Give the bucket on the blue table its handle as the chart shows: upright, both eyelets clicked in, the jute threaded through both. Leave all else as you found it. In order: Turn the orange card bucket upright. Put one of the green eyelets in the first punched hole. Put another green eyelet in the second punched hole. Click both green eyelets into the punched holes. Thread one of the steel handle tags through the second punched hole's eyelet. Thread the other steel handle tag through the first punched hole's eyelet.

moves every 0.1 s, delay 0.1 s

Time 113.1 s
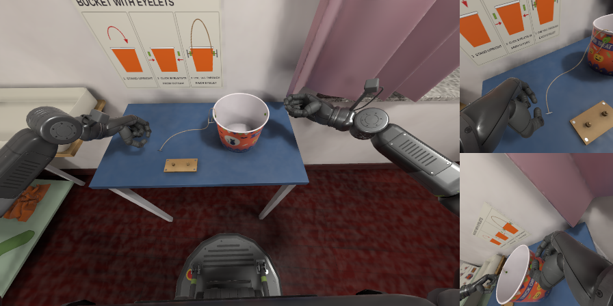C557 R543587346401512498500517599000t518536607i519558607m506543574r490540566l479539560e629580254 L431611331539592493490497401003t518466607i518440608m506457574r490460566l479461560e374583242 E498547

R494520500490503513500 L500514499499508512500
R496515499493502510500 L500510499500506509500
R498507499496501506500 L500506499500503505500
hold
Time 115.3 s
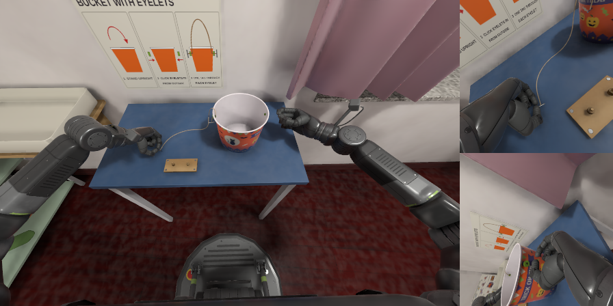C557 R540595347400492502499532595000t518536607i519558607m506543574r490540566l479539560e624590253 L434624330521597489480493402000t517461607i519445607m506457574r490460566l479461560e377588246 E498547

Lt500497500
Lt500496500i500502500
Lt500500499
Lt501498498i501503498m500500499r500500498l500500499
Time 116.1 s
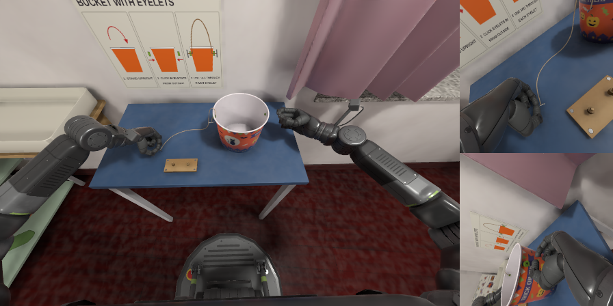C557 R540595347400492502499532595000t518536607i519558607m506543574r490540566l479539560e624590253 L434624330521597489480493402000t518461606i520448607m506457571r490460564l479461557e378588246 E498547

Lt500496498i500503499m500500497r500500497l500500498
Lm500500497r500500497l500500498
hold
L500499499m500500497r500499498l500499498
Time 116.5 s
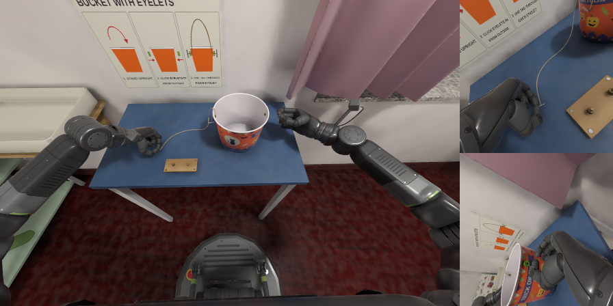C557 R540595347400492501499532595000t518536607i519558607m506543574r490540566l479539560e624590253 L434624330521597489480493402000t518461606i519448607m507457568r490460560l479461554e377588246 E498547

L500497499
L500494499
L500490499t500497499i500502499m500499499r499498499l500499499
R500499499 L499486499t500498499m500499501r499499500l500500501
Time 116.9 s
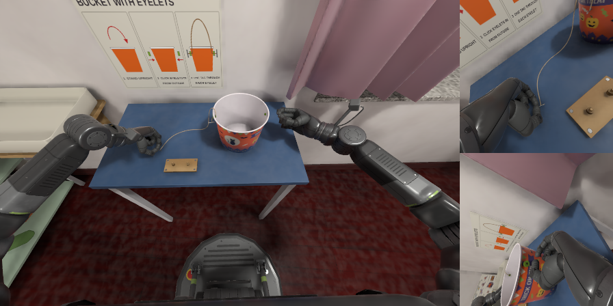C557 R540595347400492501499532595000t518536607i519558607m506543574r490540566l479539560e624590253 L435623330521597488480493402000t518461606i519448608m507457565r490459558l479460553e378588246 E498547

L500484499m500500502r500500501
L500485499r500500502
L500487499m500500502l501500501
hold
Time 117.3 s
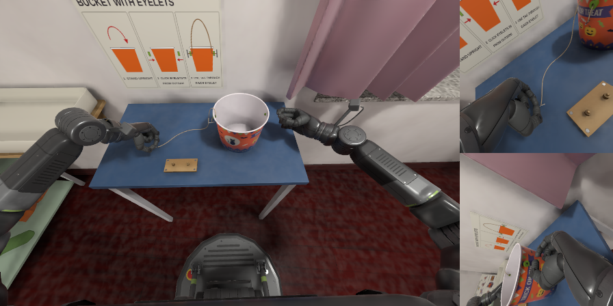C557 R540595347400492502499532595000t518536607i519558607m506543574r490540566l479539560e624590253 L435618330521597489480493402000t517461606i519448608m507456567r490459560l478460554e377587247 E498547

L500496499
hold
hold
L500491501
L500482503
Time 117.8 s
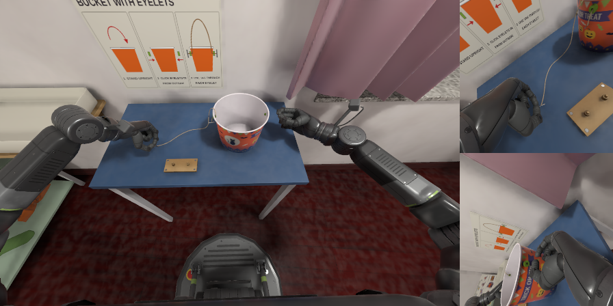C557 R540595347400492502499532595000t518536607i519558607m506543574r490540566l479539560e624590253 L434617330521597488480493402000t517461606i519448608m507456568r490458560l479460554e377586248 E498547

L500467506
L500456508
L500446510
L503445510500499500500
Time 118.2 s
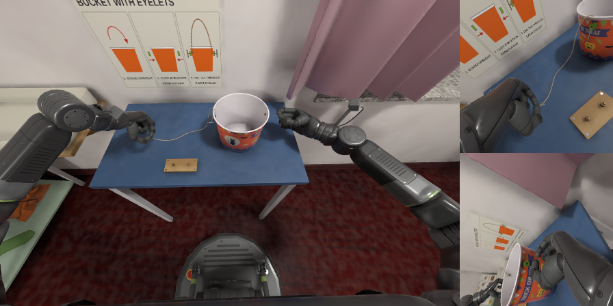C557 R540595347400492502499532595000t518536607i519558607m506543574r490540566l479539560e624590253 L434606332521597489480493402000t517461606i519448608m507456568r490458560l479460554e377583252 E498547

L511451511501497500500
L521459512502494500500
L534471513503490501500
L545479513504487501500
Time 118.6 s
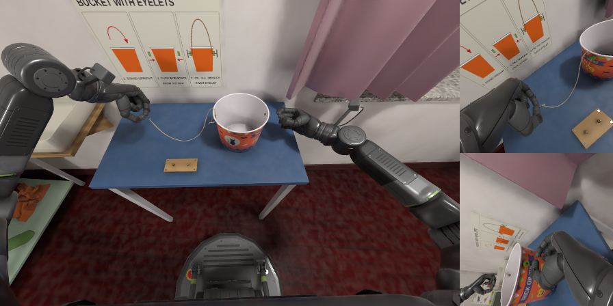C557 R540595347400492502499532595000t518536607i519558607m506543574r490540566l479539560e624590253 L438587337521597491484494401000t517461606i519448608m507456568r490458560l479460554e382579264 E498547

L553485513505486501500
L556486513505485500500
L555489511505486500500
L555492509504489500500
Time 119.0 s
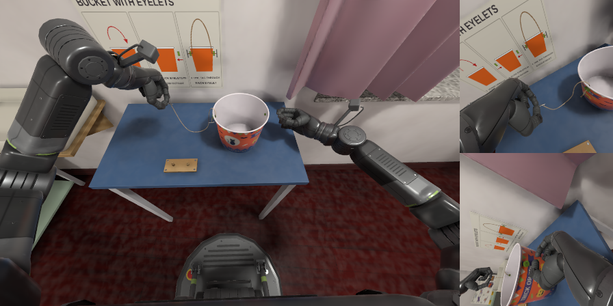C557 R540595347400492502499532595000t518536607i519558607m506543574r490540566l479539560e624590252 L457580343521598500503500400000t517461606i519448608m507456568r490458560l479460554e395578280 E498547

L556496505503493500500
L557499502e545494525
L557501499500499500500e544494522
L557501499e546494519
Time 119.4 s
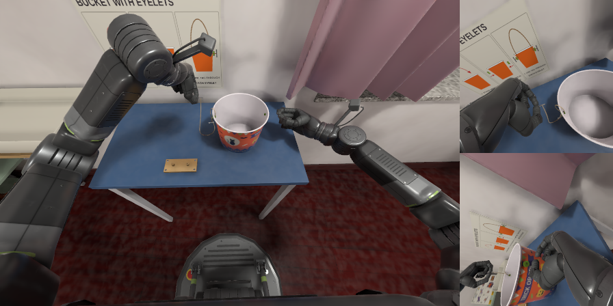C557 R540595347400492502499532595000t518536607i519558607m506543574r490540566l479539560e624590252 L480578346521598506514503401000t517461606i519448608m507456568r490458560l479460554e412576292 E498547

L557502498e546494517
L557501498501500500500e540482515
L555503498e533472514
L551504498e529467512
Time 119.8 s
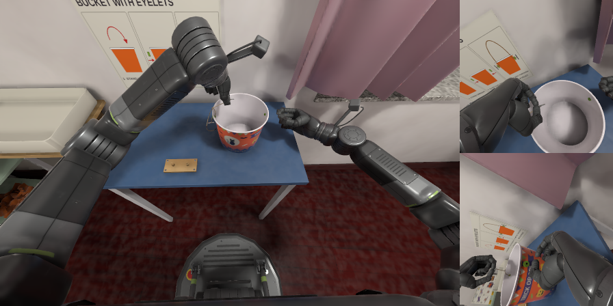C557 R540595346400492502499532595000t518536607i519558607m506543574r490540566l479539560e624590252 L502579346520598506514503401000t517461606i519448608m507456568r490458560l479460554e430572299 E498547

L540509498e525481507
L529513499e521496503
L516515499t501497499i501503499e513506500
L507512499t500498499i500502499
